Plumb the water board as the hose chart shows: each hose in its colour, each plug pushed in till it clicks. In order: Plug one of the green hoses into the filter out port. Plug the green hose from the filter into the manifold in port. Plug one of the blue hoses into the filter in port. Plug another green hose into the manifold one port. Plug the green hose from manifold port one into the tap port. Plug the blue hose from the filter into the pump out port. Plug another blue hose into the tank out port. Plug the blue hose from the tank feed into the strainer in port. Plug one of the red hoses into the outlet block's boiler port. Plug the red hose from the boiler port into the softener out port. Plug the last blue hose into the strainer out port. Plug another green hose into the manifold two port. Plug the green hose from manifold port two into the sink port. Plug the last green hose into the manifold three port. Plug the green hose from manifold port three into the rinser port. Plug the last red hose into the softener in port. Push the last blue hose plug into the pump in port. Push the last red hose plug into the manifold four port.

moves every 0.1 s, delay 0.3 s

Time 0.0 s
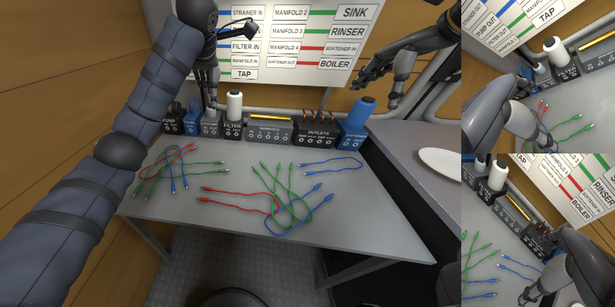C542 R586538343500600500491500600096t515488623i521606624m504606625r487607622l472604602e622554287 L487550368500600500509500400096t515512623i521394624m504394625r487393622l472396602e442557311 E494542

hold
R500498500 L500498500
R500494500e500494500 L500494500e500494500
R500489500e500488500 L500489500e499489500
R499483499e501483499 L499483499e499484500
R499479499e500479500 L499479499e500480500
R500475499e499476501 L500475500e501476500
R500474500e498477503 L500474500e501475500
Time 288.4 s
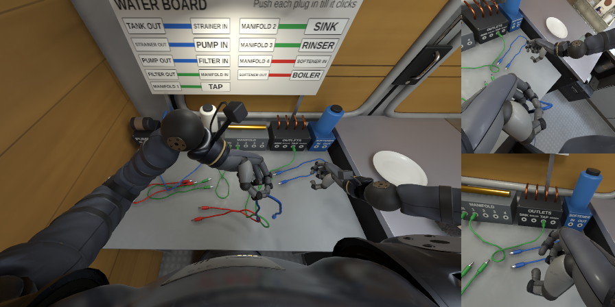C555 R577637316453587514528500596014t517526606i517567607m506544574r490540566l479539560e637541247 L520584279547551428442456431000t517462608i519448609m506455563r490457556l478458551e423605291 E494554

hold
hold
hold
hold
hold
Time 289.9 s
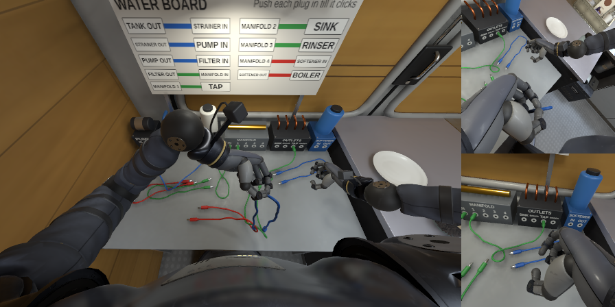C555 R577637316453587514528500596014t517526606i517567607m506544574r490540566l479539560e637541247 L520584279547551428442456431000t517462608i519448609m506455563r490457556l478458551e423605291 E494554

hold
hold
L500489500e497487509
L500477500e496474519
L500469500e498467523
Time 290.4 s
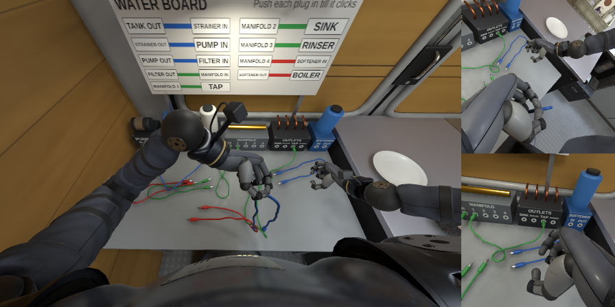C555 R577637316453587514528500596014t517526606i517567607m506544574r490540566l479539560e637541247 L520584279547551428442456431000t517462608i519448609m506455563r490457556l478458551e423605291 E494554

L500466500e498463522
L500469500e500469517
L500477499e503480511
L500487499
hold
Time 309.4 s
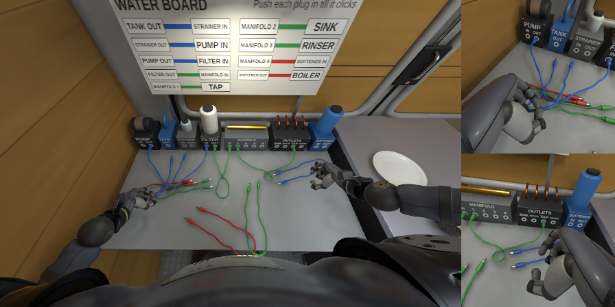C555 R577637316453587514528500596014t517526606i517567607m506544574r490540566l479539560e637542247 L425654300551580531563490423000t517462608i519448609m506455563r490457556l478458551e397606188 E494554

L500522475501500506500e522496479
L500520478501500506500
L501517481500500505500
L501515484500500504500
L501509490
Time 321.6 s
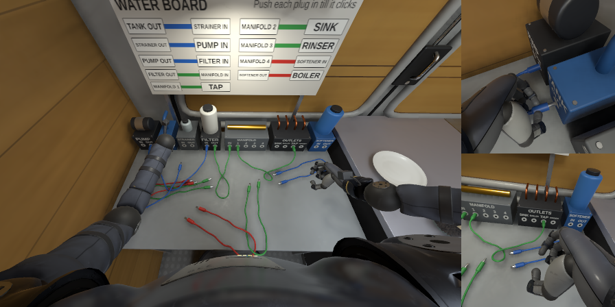C555 R577637316453587514528500596014t517526606i517567607m506544574r490540566l479539560e637542247 L415669373513590541599486499002t515466606i518443609m507455563r490457556l478458551e422620273 E494554

L500501495501501500500t503488494i502514491
L499500497502502500500t502492496i501511493
L498499500502501500500t502494497i501508495
L499500502
L500500504
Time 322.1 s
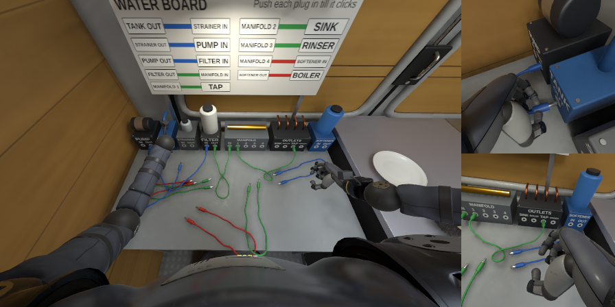C555 R577637316453587514528500596014t517526606i517567607m506544574r490540566l479539560e637542246 L414669371514590542599486498003t516466607i519443609m507455563r490457556l478458551e421621270 E494554

L500500505
L500500503
hold
hold
L500500502505502500500t501493497i501509494
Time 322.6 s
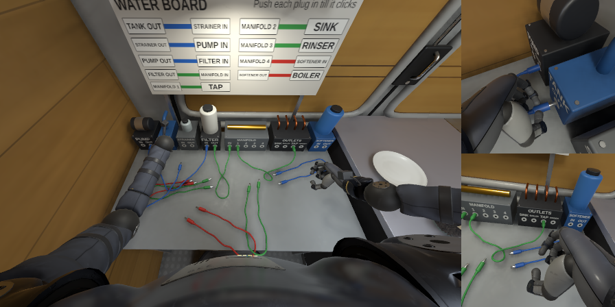C555 R577637316453587514528500596014t517526606i517567607m506544574r490540566l479539560e637542247 L414669373514589543599486497003t517467607i520443609m507455563r490457556l478458551e422621271 E494554

L501500504509504500500t501490495i501512492
L501499507507503499500t501489495i501513492
L501498510t502492496i502510494
L502498508501501500500t501497499i500504498
R501501501 L504500502500500500500t502501500i498500500
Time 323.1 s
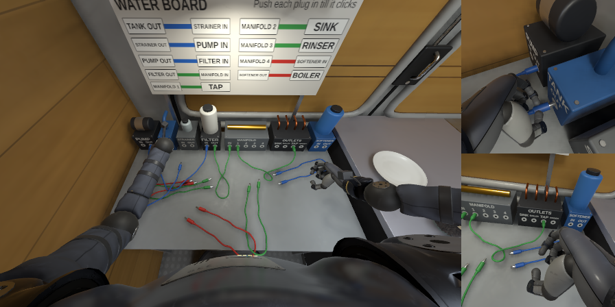C555 R577637316453587514528500596014t517526606i517567607m506544574r490540566l479539560e637542247 L414669374515586549599487493003t516467607i518443609m507455563r490457556l478458551e421622269 E494554

L504502492499497500500t502503500i499498500
L503503485499494500500t501503500i499497500
L502502488499495500500
R499499500 L500500495t500499500
hold
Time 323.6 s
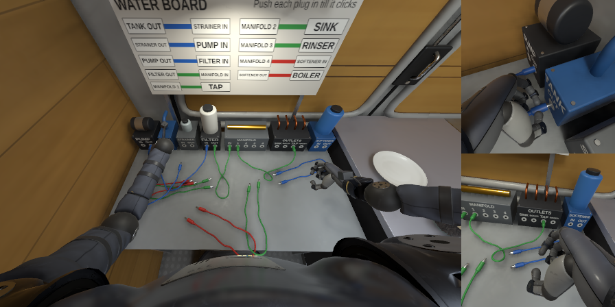C555 R577637316453587514528500596014t517526606i517567607m506544574r490540566l479539560e637542246 L415669373514585550599486495006t517469607i520441609m507455563r490457556l478458551e422623267 E494554

Lt501496500i499506499m500501511r500503510l501502509
Lt501495500i500507499
Lt501495500i500504499
R500500499 Lt501497498i501505497
Lt502488492i503513491m500500498r500500498l500500498
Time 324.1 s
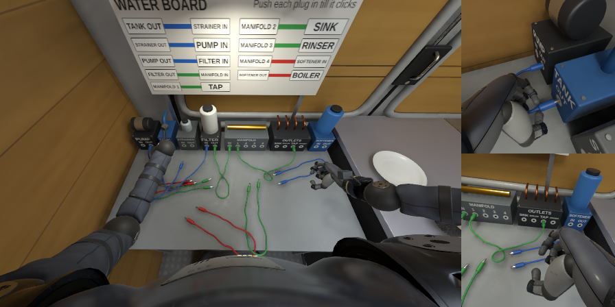C555 R577637316453587514528500596014t517526606i517567607m506544574r490540566l479539560e637542247 L415669371513586550599486498003t517467607i518442609m507457569r490459562l479460556e422623267 E494554

Lt503480486i505520485m500500497r500500497
Lt503477484i505522483m500500497r500500497l501500497
Lt503479487i505520486m500500497r500500497l501499497
L500500501m500500497r500500497
L500500505m500500497r500500497l500500498
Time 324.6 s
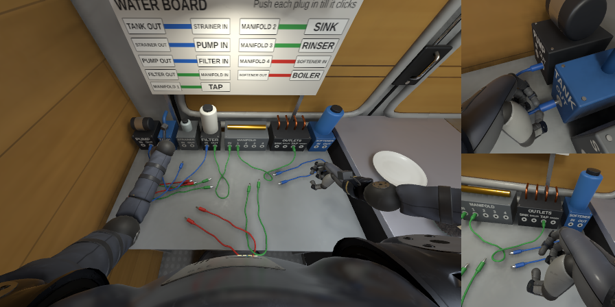C555 R577637316453587514528500596014t517526606i517567607m506544574r490540566l479539560e637542247 L415669371513586550599486498002t517467607i518443609m507456572r490460564l479461558e422623267 E494554

L501499509m500500497r500500497l500500498
L502498513t503477485i505522484m500500497l500500498
L502498514t504477484i505522483m500500497r500499498l500499498
R501501501 L503496513i505522484m500500497l500499498
L504495509m500499498r499499498
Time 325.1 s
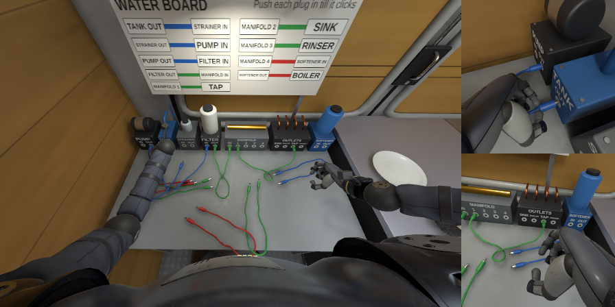C555 R577637316453587514528500596014t517526606i517567607m506544574r490540566l479539560e637542247 L415669373513586550599486499000t517465607i519444608m507456567r490460559l479460554e423623269 E494554

L503496500
L502497493
R501500500 L501498493t504478485i505522484r500498499l500499499
hold
R500499498 L500495495
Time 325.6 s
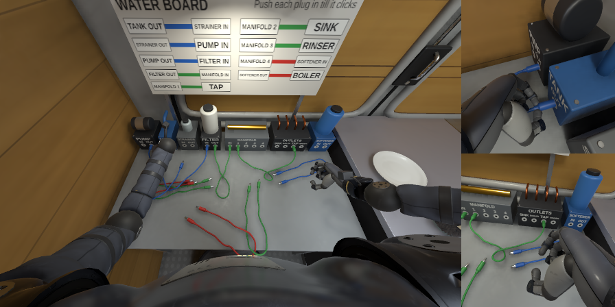C555 R577637316453587514528500596014t517526606i517567607m506544574r490540566l479539560e637542246 L415670373513586550599486499000t518462606i519446608m507455563r490459557l478459552e423623268 E494554

hold
Lt503479485i505522483
L500496496i505521484
Lt501486491i503514489m500501502r500501502l500501501
Lt500499498i500500497m500501504r500502507l501502505
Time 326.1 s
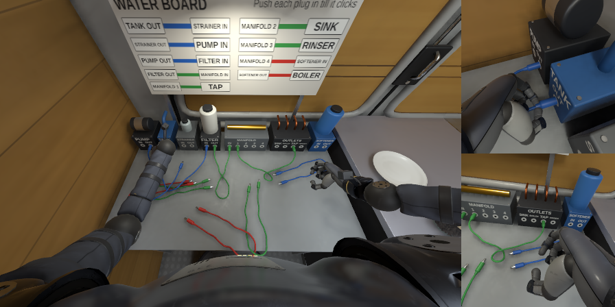C555 R577637316453587513528500596014t517526606i517567607m506544574r490540566l479539560e637542246 L415670372513586549599486498000t518461605i519447608m507455563r490457556l478458551e423623267 E494554

Lt499509502i498489500m499502508r500502506l501503506
Lt499511501i498488500l501502506
L499498497t499511501i499489500m500500503r500500502l500501504
Lt500504500i500496500m500500502r500500502l500500502
L500501501m500499503r500500502l500500502
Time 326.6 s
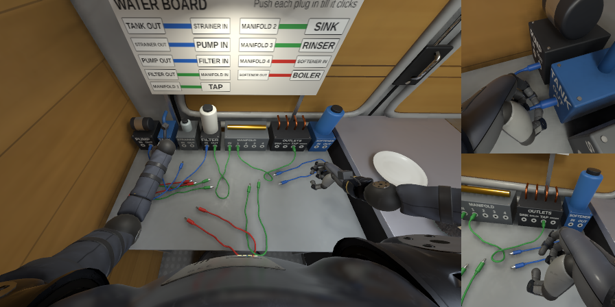C555 R577637316453587514528500596014t517526606i517567607m506544574r490540566l479539560e637542246 L415669372513586550599486498002t518466606i518440607m506457569r490459562l479461556e423623267 E494554

R500500500 L501501501i500501500m500499503r500500502
Lr500500502
L500497498t500499500m500500501
L499487492e491501493
L499478484500501501500
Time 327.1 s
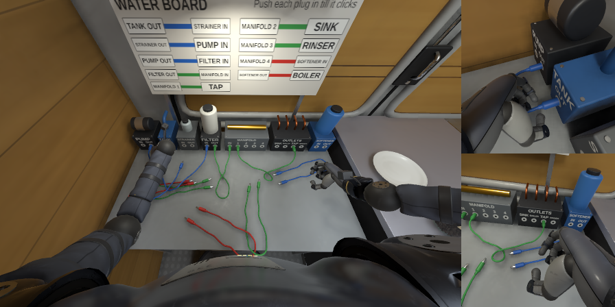C555 R577637316453587514528500596014t517526606i517567607m506544574r490540566l479539560e637542246 L415669372513586550599486498012t518472607i518434608m506456574r490459565l478461560e423623267 E494554

L508477473500502502500
R499499500 L519481464500504504500t500502500i500499500
L532491460500506507500
L539501461501506508500e504511470
L535506469501505506500
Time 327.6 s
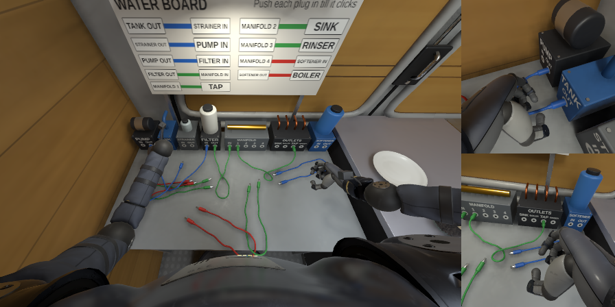C555 R577637316453587514528500596014t517526606i517567607m506544574r490540566l479539560e637541246 L416661365512586550599488497011t518472607i518434608m506457574r490460566l479461560e419625261 E494554

L525506479500504504500
L513504489500503502500
hold
R500500500
L500500500
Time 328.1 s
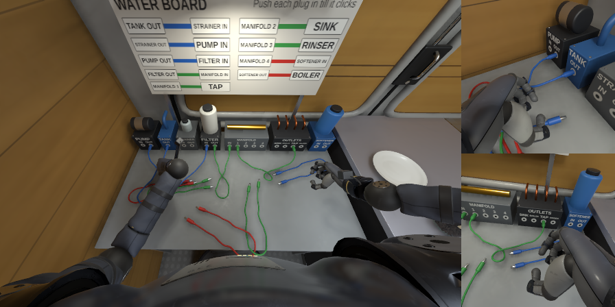C555 R577637316453587514528500596014t517526606i517567607m506544574r490540566l479539560e637541247 L433660346507587550599500487014t518473607i518433608m506457574r490460566l479461560e421630246 E494554

L501501501
L501509506500501500500
L501518512
L501523515500502500500
L501525514
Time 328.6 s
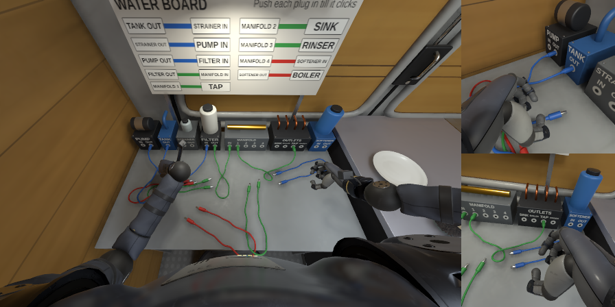C555 R577637316453587514528500596014t517526606i517567607m506544574r490540566l479539560e637542247 L434661346507586550599500486014t518473607i518433608m506457574r490460566l479461560e421630246 E494554

L501523509500501500500e503499507
L501519504e501499504
L500516501
L500514500
L499508499
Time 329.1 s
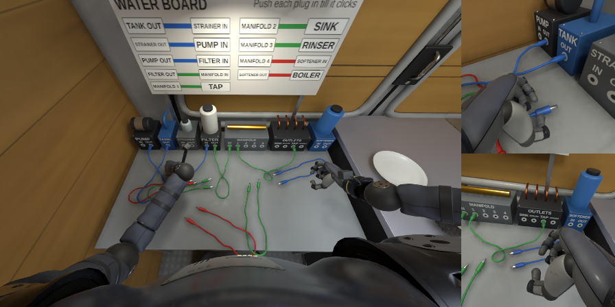C555 R577637316453587514528500596014t517526606i517567607m506544574r490540566l479539560e637541247 L435674353508587549599500483014t518473607i518433608m506457574r490460566l479461560e424630250 E494554

hold
Lt499500500
Lt499495500i500504500
Li500505500
Li501505500
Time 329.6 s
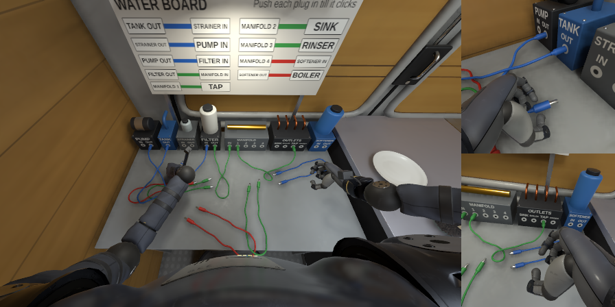C555 R577637316453587514528500596014t517526606i517567607m506544574r490540566l479539560e637542247 L435678353508586550599500483014t518473607i518433608m506457574r490460566l479461560e424630251 E494554

L500501500t500498500i501505500
Li501505500
Lt500498500i500505500
Lt500501500i500501500
Lt500497498i500504498m500500499r500500499l500500499
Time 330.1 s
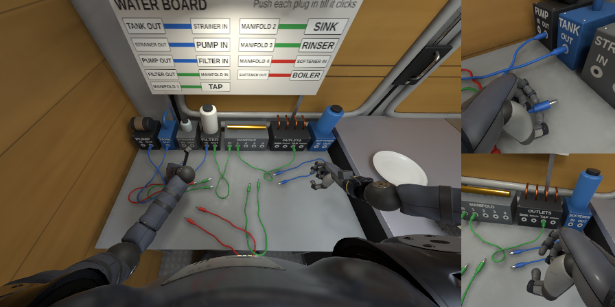C555 R577637316453587514528500596014t517526606i517567607m506544574r490540566l479539560e637542247 L435678353508587549599500483005t518468607i518440608m506457574r490460566l479461560e424630251 E494554

Lt500492497i501508496m500500497r500500497l501500497
Lt501490496i502510495
Lm500500497r500500497l501499497
Lt500493497i501507497m500500497r500500497l501500497
Lt500496498i500504498m500500497l501500498
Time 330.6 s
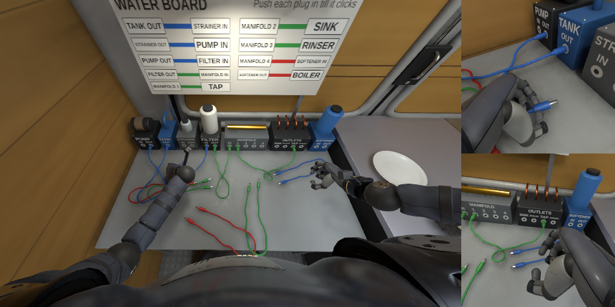C555 R577637316453587514528500596014t517526606i517567607m506544574r490540566l479539560e637542247 L435678353508587549599500483003t518467606i518443608m506457572r490460563l479461558e424630251 E494554

Li501505498m500500497r500500497l500500498
Lt500496498i501505498m500500497l500500498
Lt500495498i501506497m500500497r500499497l500500498
Lt500496498m500500497l500499498
L499498500t500495498m500499498
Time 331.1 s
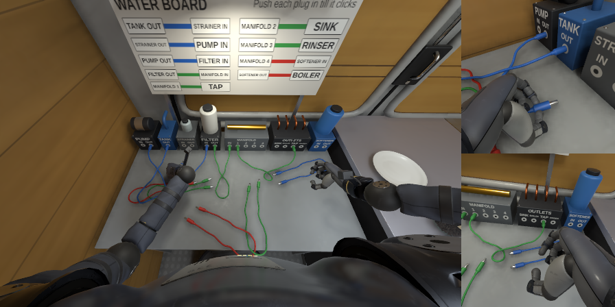C555 R577637316453587514528500596014t517526606i517567607m506544574r490540566l479539560e637542247 L435678353508587549599500483002t518467606i519442608m506456567r490460559l479461554e424630251 E494554

L500487500t501493497i502508496m500499498r499499499l500499499
L500473500t500494497i501507497l500499499
L500461500499499499500r500499499
L501458500498497497500r500499499l500499499e498497509
L503473505496492493500i502508496r500499499e507497517
